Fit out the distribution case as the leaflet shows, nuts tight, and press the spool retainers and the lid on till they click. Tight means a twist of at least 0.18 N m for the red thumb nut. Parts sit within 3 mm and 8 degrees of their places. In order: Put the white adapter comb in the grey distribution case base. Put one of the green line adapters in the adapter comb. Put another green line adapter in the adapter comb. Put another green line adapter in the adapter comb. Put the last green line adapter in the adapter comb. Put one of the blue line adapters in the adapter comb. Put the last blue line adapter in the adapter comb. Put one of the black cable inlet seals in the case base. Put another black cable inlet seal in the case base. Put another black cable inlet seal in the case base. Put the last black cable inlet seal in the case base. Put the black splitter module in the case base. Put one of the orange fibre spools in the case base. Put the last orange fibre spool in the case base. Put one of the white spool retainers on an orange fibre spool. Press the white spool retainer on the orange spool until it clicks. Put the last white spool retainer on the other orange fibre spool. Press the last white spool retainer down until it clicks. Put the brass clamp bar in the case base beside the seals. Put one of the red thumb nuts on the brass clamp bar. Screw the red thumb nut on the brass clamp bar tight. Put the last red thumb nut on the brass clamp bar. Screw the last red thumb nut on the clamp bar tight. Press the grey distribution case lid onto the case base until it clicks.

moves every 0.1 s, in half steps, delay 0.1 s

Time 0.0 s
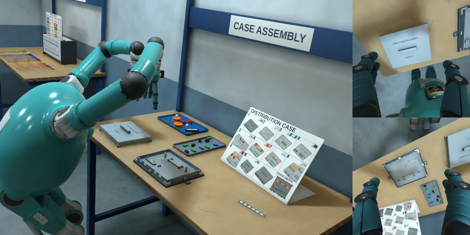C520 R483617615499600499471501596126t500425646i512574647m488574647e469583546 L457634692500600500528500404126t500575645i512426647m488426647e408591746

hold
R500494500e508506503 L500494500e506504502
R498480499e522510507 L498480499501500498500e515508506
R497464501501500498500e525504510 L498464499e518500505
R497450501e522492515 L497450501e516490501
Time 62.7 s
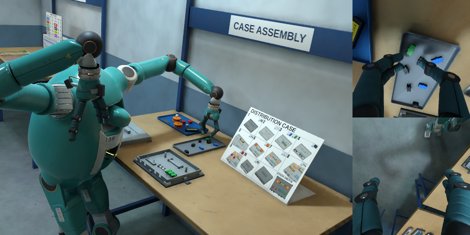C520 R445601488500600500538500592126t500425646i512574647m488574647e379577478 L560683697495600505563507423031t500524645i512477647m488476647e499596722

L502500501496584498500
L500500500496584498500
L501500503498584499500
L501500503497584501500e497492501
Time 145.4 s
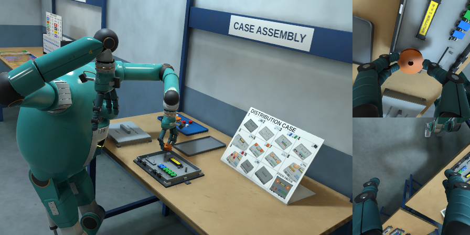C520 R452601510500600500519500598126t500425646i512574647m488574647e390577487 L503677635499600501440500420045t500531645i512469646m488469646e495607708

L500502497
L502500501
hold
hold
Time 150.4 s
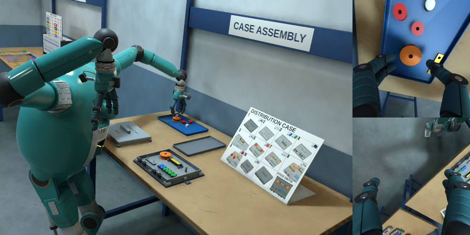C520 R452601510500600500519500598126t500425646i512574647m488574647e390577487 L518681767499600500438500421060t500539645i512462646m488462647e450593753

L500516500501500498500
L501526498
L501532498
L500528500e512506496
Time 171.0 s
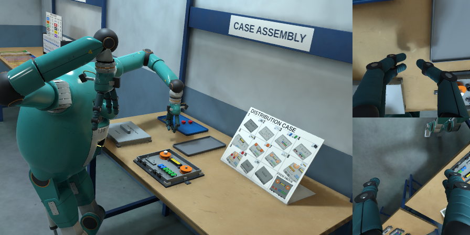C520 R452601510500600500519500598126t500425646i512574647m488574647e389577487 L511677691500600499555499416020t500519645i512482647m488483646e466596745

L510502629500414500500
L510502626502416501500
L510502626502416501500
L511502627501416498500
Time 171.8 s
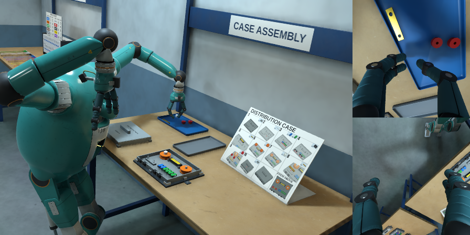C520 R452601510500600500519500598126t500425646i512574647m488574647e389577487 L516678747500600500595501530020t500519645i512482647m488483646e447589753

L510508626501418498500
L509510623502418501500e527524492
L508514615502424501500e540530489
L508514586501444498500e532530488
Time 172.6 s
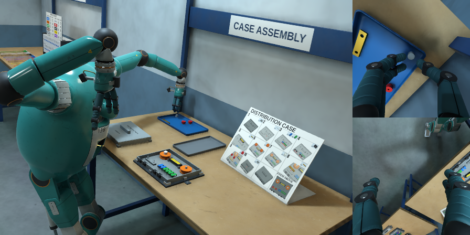C520 R452601510500600500519500598126t500425646i512574647m488574647e389577487 L519683785499600500538501593020t500519645i512482647m488483646e457599751

hold
hold
hold
L500506500
L502514501
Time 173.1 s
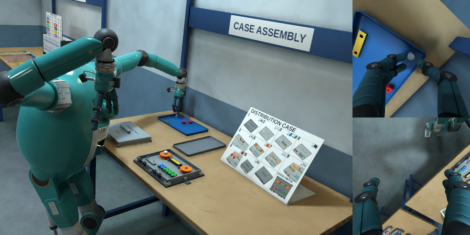C520 R452601510500600500519500598126t500425646i512574647m488574647e389577487 L519683785500600500538500592020t500519645i512482647m488483646e457599751

L502526501501502498500
L500534503
L499530502
L500518500
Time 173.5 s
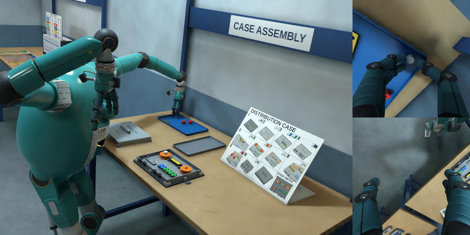C520 R452601510500600500519500598126t500425646i512574647m488574647e389577487 L519689785500600501539499592020t500519645i512482647m488483646e458602750

L500508500
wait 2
L500500500t500496500i500505499m500503500
Li500506499m500504500
Lt500495500
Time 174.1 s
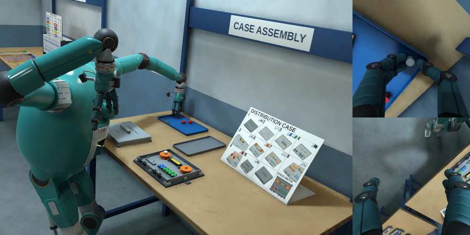C520 R452601510500600500519500598126t500425646i512574647m488574647e389577487 L519690785500600501539499592017t500517645i512484647m488484646e458603750

Lt500495500i500505500m500504500
Lt500498500i500504500m500504500
Lt500501500i500499500m500501500
Lt500497498i500502499m500502499
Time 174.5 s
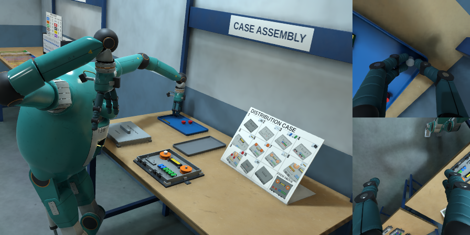C520 R452601510500600500519500598126t500425646i512574647m488574647e389577487 L519690785500600501539499592011t500515646i512488647m488487647e458603750

Lt500493497i500503498m500503498
L500498500t500494498i500503499m500502499
L501480496t500496499
L501462484
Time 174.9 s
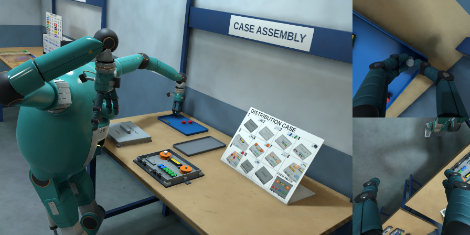C520 R452601510500600500519500598126t500425646i512574647m488574647e389577487 L519690785500600501539499592009t500514645i512487646m488487646e458603750

L502456445498504499500t500497499
L505462406498508499500
L505470384499510502500
L508478376499510502500t500496499i500503499m500503499
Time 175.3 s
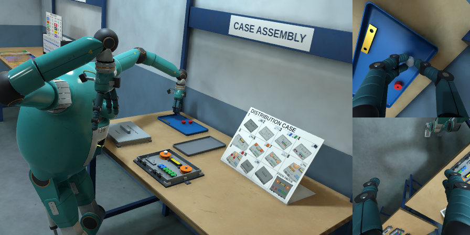C520 R452600510500600500519500598126t500425646i512574647m488574647e389577487 L520681770501600500543499590010t500514645i512487646m488487646e452593752

L508484374499510502500
L506488373499510502500i500504499
L506490373500512500500m500504499
L509492372498512499500t500495498
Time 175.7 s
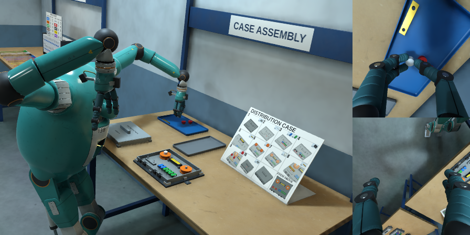C520 R452601510500600500519500598126t500425646i512574647m488574647e389577487 L521678747500600501549499587010t500514645i512487646m488487646e451591752

L508492374497510500500
L506494373499510502500
L506496373499510502500e549510475
L509496372497510500500e557508467
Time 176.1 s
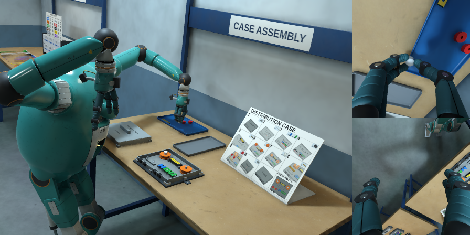C520 R452601510500600500519500598126t500425646i512574647m488574647e389577487 L522676719500600500556499583009t500513645i512488647m488487646e458593749

L508496374499510502500e561516462
L508496374500512500500e566522454
L506500373500512500500e568522448
L508500374498510499500e567520439
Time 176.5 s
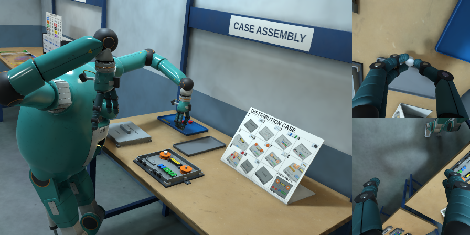C520 R452601510499600500519500598126t500425646i512574647m488574647e390577487 L523675688500600500563500578009t500513645i512488647m488487646e475597738

L508498374497510500500e565518431
L508500374499510502500
L505504374500510500500
L509500372498510499500
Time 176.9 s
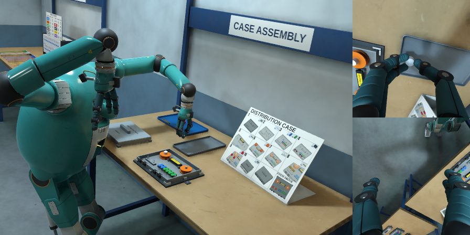C520 R452601510499600500519500598126t500425646i512574647m488574647e390577487 L525675660499600500569501573009t500513645i512488647m488487646e489601721

L508502374498512499500
L506504373500512500500
L508504374500510500500
L506506375498510499500e527508385
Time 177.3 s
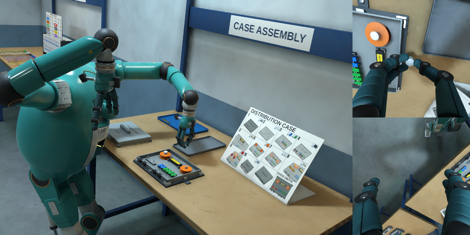C520 R452601510500600500519500598126t500425646i512574647m488574647e390577487 L526676632499600500575501566009t500513645i512488647m488487646e498606698

L506510380498510499500e518508386
L506512390498510499500
L504516417
L503512446500504497500
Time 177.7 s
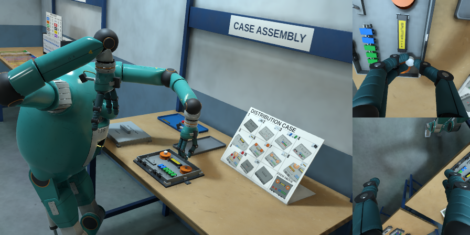C520 R452601510499600500519500598126t500425646i512574647m488574647e390577487 L527678610499600500579501562009t500513645i512488647m488487646e501607679

L502508477
L500504493
hold
hold
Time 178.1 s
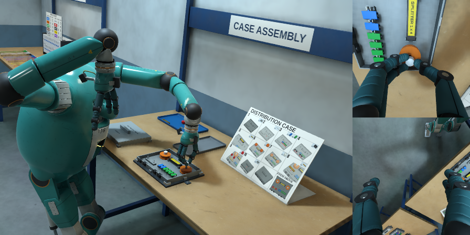C520 R452600510500600500519500598126t500425646i512574647m488574647e390577487 L527679602500600500580500560009t500513645i512488647m488487646e500609672

hold
hold
Li500505498
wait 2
L500506500502500501500
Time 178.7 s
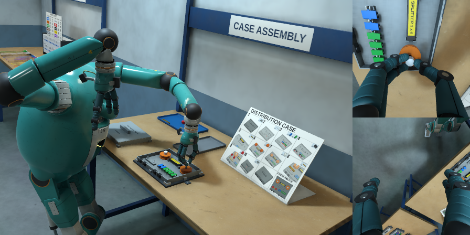C520 R452601510500600500519500598126t500425646i512574647m488574647e390577487 L527679602500600499580500560009t500513645i512488646m488487646e500609672

L500514500
L500518500
L501516498
hold
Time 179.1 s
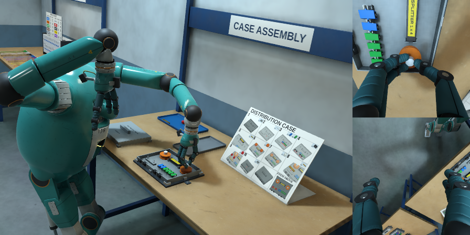C520 R452601510500600500519500598126t500425646i512574647m488574647e390577487 L527682602499600500580500560009t500513645i512488646m488487646e500611671

hold
hold
Lt500498499i500502499m500502499
Lt500499500i500501500m500501500
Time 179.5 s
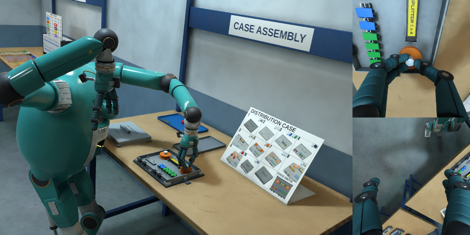C520 R452601510500600500519500598126t500425646i512574647m488574647e390577487 L527683602500600500580500560009t500513645i512488646m488487646e500611671

Lt500502500i500498500m500498500
L500498500t500503500i500497500m500497500
L500496500t500504500i500496500m500496500
L500492500t500504500i500496500m500496500
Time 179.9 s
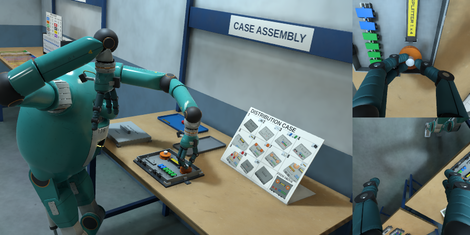C520 R452601510500600500519500598126t500425646i512574647m488574647e390577487 L527683602500600500580500560014t500516645i512486646m488485646e500611671

L498484499i500496500
L495478497t500502500m500498500
L485482490
L477492481
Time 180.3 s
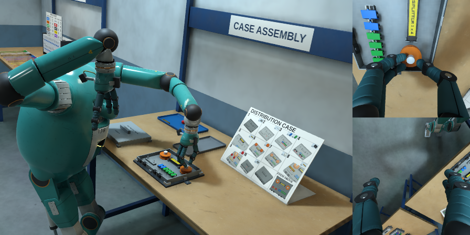C520 R452601510500600500519500598126t500425646i512574647m488574647e390577487 L527679602500600500580500560021t500519646i512482646m488482647e500609671

L478502482
L487508491
L495514497
L500518500
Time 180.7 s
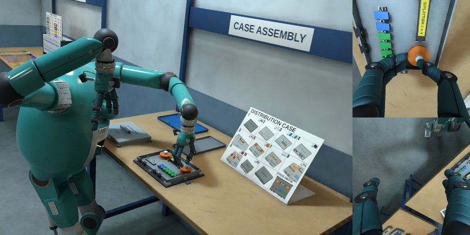C520 R452601510500600500519500598126t500425646i512574647m488574647e390577487 L523680599500600500580500560021t500520646i512481646m488481647e500609669

L500516500
L498520499
L498520499t500502501
Lt500503501
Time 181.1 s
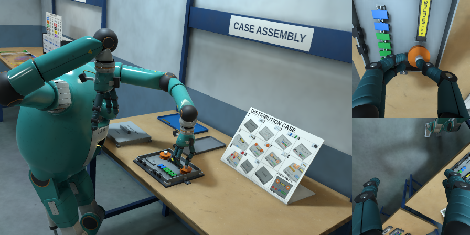C520 R451601510500600500519500598126t500425646i512574647m488574647e390577487 L523681599501600500580499560020t500518644i512481646m488481647e500609669

L498510499t500504502
L498500499
L498490499t500504503
L500482500
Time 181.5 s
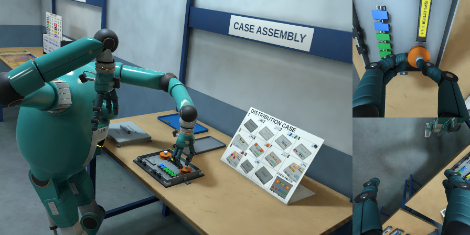C520 R452601510499600500519500598126t500425646i512574647m488574647e390577487 L523680599500600501580500560022t500520645i512481646m488481647e500609669

L500484500t500501500
Lt500498499
hold
hold
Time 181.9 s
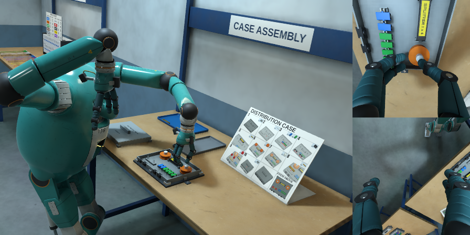C520 R452600510500600500519500598126t500425646i512574647m488574647e390577487 L523678599500600500580500560023t500521646i512481646m488481647e500608669

L498496520500510500500t500503500i500496500m500496500
L495492545500522500500
L491492579499540502500m500496500
L487496606499554504500i500498500
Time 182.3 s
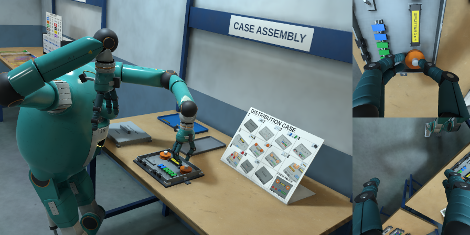C520 R452601510500600500519500598126t500425646i512574647m488574647e390577487 L522677605500600500586500550028t500523646i512478646m488478647e501607674

L485498623499562504500
L484498628500566503500
L484498628500566503500
L484498628502566504500
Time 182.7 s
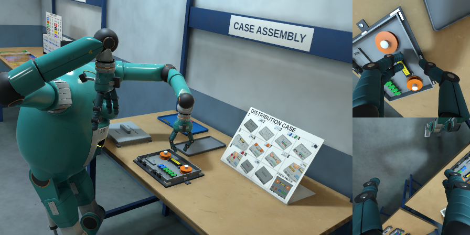C520 R452601510500600500519500598126t500425646i512574647m488574647e390577487 L519676632498600500600502506030t500524646i512477646m488477647e498605699

L483498629502566504500
L484500628502566504500
L484500628502566504500
L484500628502568504500e433474582
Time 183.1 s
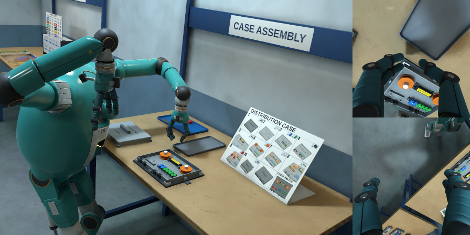C520 R452601510500600500519500598126t500425646i512574647m488574647e390577487 L516676660497600502591504458030t500524646i512477646m488477647e488602723

L483502629502568504500e429470575
L484502628502566504500
L483504629505566503500
L485502631504568501500
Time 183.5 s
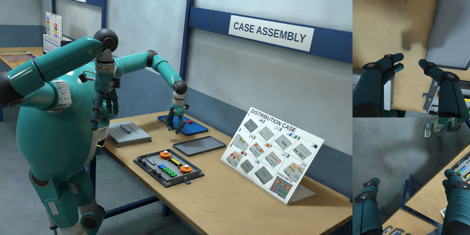C520 R452601510500600500519500598126t500425646i512574647m488574647e389577487 L512676692497600506554507416030t500524646i512477646m488477647e468595743

L484502628503568502500
L484502628503568502500
L484504628504568501500
L484506628504566501500
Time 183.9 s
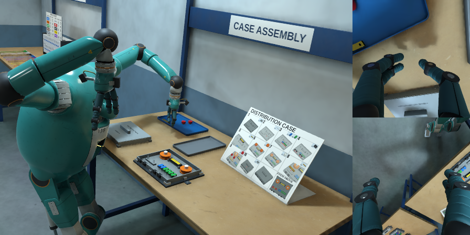C520 R452601510500600500519500598126t500425646i512574647m488574647e389577487 L509677720500600509507509401030t500524646i512477647m488477647e451589752

L483506629504566501500
L484508628503566500500
L485510623503566500500
L485512616503560500500
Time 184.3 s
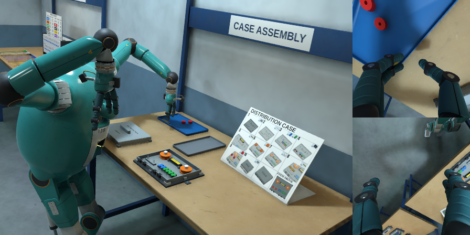C520 R452601510500600500519500598126t500425646i512574647m488574647e389577487 L506679745504599510465511407030t500524646i512477646m488477647e441585754

L488514587503546500500
L493516556503530500500
L496510527503516500500
hold
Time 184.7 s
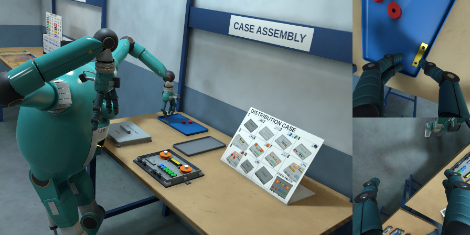C520 R452601510500600500519500598126t500425646i512574647m488574647e389577487 L504682761508599510439512422030t500524646i512477647m488477647e436583755

L500500500500500500500
hold
hold
L501500498
hold
